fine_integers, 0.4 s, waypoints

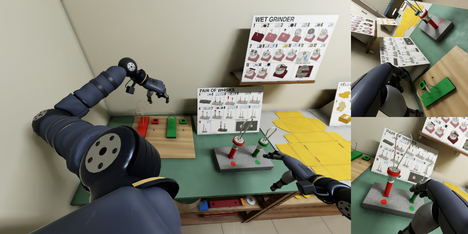R 522 111 189, -8 36 -93, 62 75 23, 96, tips 15 -12 123, 21 106 124, 4 106 125, -13 107 122, -28 104 102. L 288 612 282, 13 23 -97, -88 47 -1, 46, tips 16 -5 125, 15 -89 125, 6 -44 74, -10 -40 66, -21 -39 60. Base. Head 61 42. Camera 90 74 680, 36 65 -67, 88 -48 0
52210,11068,18855,-9355,-27542,-4707,9600,1495,-1206,12306,2110,10566,12424,396,10633,12532,-1253,10670,12162,-2814,10436,10222,28790,61193,28171,-15036,24891,1906,4642,1556,-475,12483,1536,-8851,12542,641,-4384,7408,-988,-4047,6610,-2111,-3935,5962,0,0,0,10693,7292

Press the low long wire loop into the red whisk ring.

52217,11071,18891,-9357,-27547,-4711,9600,1492,-1200,12307,2112,10562,12425,393,10631,12533,-1256,10666,12164,-2816,10434,10224,22042,68552,25466,-14840,25056,2009,4616,1552,-486,12485,1539,-8870,12541,643,-4385,7417,-990,-4049,6624,-2083,-3938,5964,-1,1,4,10686,7292
